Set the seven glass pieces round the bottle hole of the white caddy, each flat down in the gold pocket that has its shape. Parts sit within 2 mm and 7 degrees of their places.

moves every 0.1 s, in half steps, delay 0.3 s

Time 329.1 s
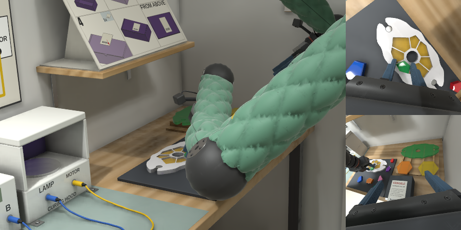C517 R573600674420559507516511598110e533482636 L504640615462592496490500599037e516599492

hold
L502478499e480478505
L505460502500502500500e460454508
L518454509500510500500e453442514
L536464518500518500503e458442518
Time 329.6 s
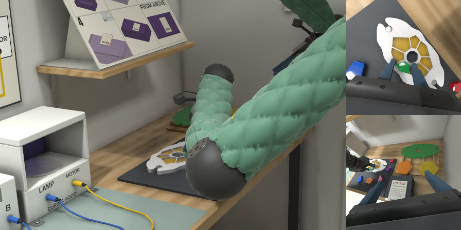C517 R573600674420559507516511598110e533482636 L504640615462592496490500599043e516599492

L553476527500528500500e456436528
L566490535500534500500e458434536
L570496535500536500500e474456537
L571498537500538500500
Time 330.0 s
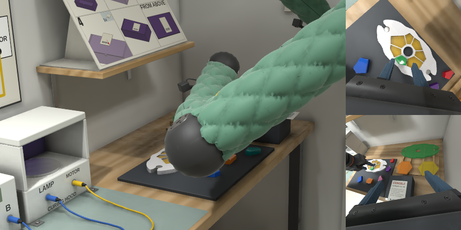C517 R573600674420559507516511598110e533482636 L509632618461592500499499600047e507588494

L571504537499538498500
L569506533499536498500
L560514528500530500500
L546518522500524500500
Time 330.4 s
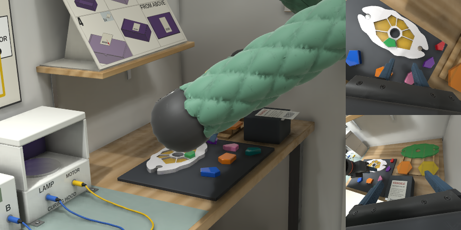C517 R573600674420559507516511598110e533482636 L523632626462592511526500596046e501578501

L526516512
L508508503502504499500
hold
hold
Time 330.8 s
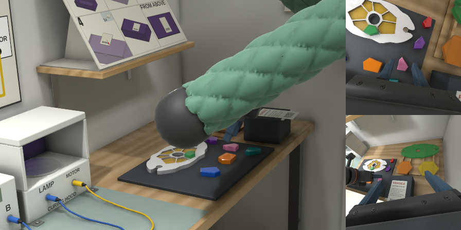C517 R573600674420559507516511598110e533482636 L534635632465592517546501589046e502579508

hold
hold
L503508496501500502500
L503518496
L503520496
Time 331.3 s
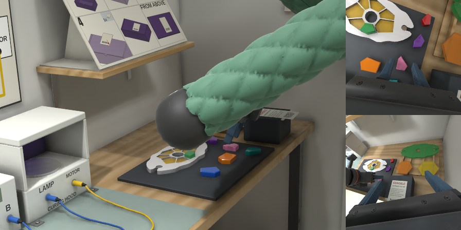C517 R573600674420559507516511598110e533482636 L535636632465592518546500589046e503580508

L501514497500500500460
L501508497500500500460
L499502498500500500460
L502500499500500500470
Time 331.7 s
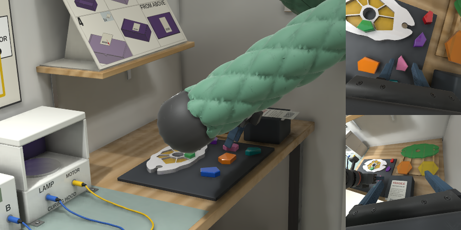C517 R573600674420559507516511598110e533482636 L535640632465592518546500589046e504582507

hold
hold
hold
hold
L501484497
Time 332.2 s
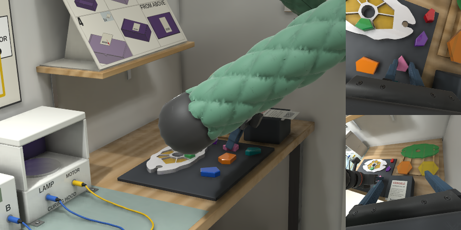C517 R573600674420559507516511598110e533482636 L535641632465592518546500589030e504582507

L499468498500498500500e490484503
L489458492501490502500e489482501
L480460485500482500500
L470468479500472500500
L462476476500466500500e497498490
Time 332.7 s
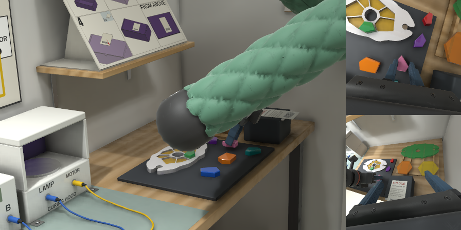C517 R573600674420559507516511598110e533482636 L534637632464592518545500589030e503581508

L459488471500462500500e486478494
L457494472500462500500e480468496
L458496474500462500500e478460500
L460496473500462500500e479462499
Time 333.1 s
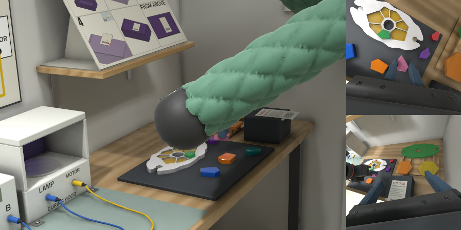C517 R573600674420559507516511598110e533482636 L527631627462592510525500597030e502579506

L460496473500462500500e478458500
L463498474500464500500e485472496
L461496474500464500500e489480496
L460498473500464500500e486470498
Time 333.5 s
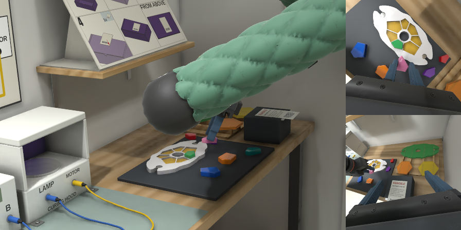C517 R573600674420559507516511598110e533482636 L518631622460592499496500600030e498571505

L460496473500462500500e489476496
L460494473500462500500
L462500472498464501500
L463502474498464501500
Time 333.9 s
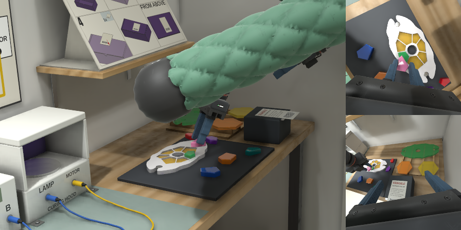C517 R573600674420559507516511598110e533482636 L509631616462592488469499595030e494565504

L467510478500468500500
L476518483501476502500
L488518490501488502500
L497514495
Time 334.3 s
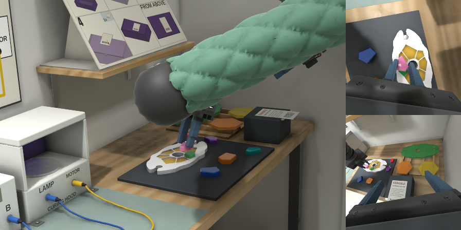C517 R573600674420559507516511598110e533482636 L502631611467592478446500584030e494565501

L501506497
hold
hold
L503502501500498500500
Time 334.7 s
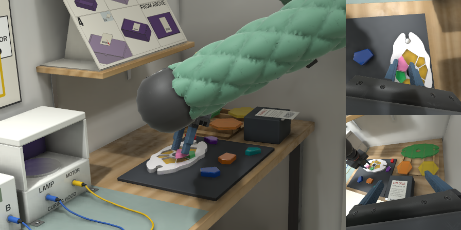C517 R573600674420559507516511598110e533482636 L498636609469592475438500578030e495568500

L503508501
L503510501
L502506499
L502506499
L502508499
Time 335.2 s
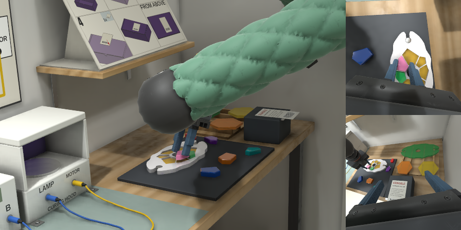C517 R573600674420559507516511598110e533482636 L498637609469592475437500578030e496569500

hold
hold
L502498499502500499500
hold
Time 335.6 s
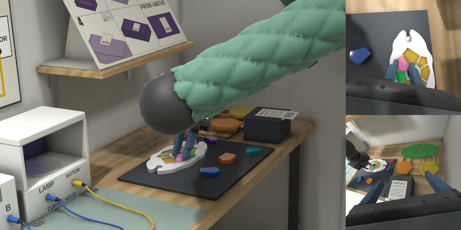C517 R573600674420559507516511598110e533482636 L498639610469592475437500578030e496570500

hold
L502498499500500500510
L502498499500500500506
hold
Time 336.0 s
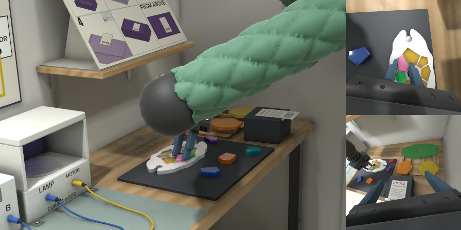C517 R573600674420559507516511598110e533482636 L498639610469592475437500578030e497570500

hold
hold
hold
L501478497
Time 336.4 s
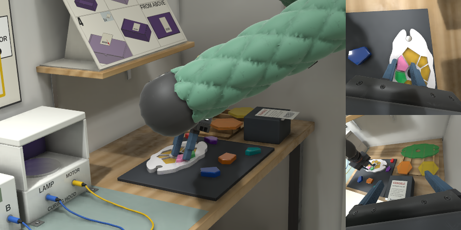C517 R573600674420559507516511598110e533482636 L498640610469592475437500578036e497570500

L503460496500502500500
L505458497500510500500
L511466499500520500505
L515478499500528500500
L520490499500534500506
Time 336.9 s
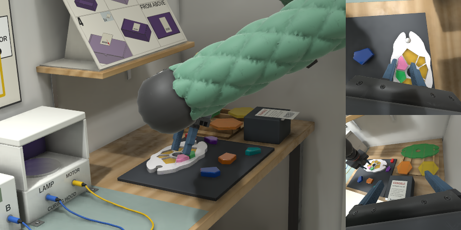C517 R573600674420559507516511598110e533482636 L499635609469592476438500579036e496569500

L521496498500538500500
L522498500500540500503e489480492
L522498500500538500500e490480494
L522498500500538500504e491480491
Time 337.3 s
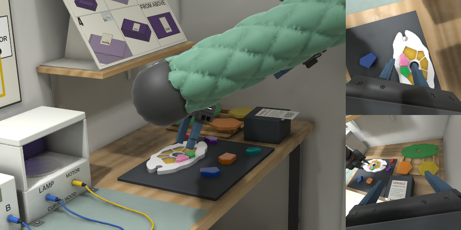C517 R573600674420559507516511598110e533482636 L502631610464592483457500590045e494565498

L521498498499538498500e494484487
L522498500499538498503e494486487
L522498500500538500500
L522496500500538500504
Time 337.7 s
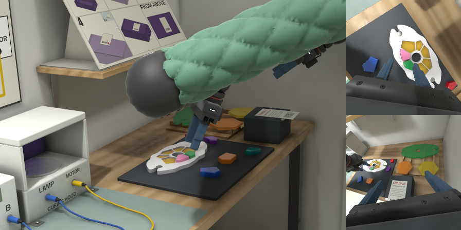C517 R573600674420559507516511598110e533482636 L506631610461592494485500599052e491560495

L524498499500538500500
L524496499502538499503
L524498499500538500500
L524496499500538500504e493478490
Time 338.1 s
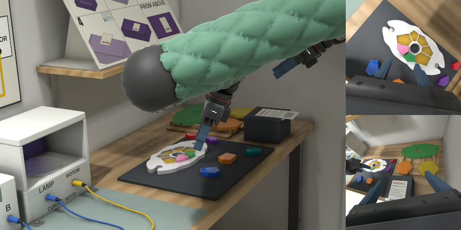C517 R573600674420559507516511598110e533482636 L511631610461592505514501599059e490556493

L523496502500538500500e491478486
L524498499500538500500e494482487
L524498499500538500500e494482487
L524496499500538500500e494480487
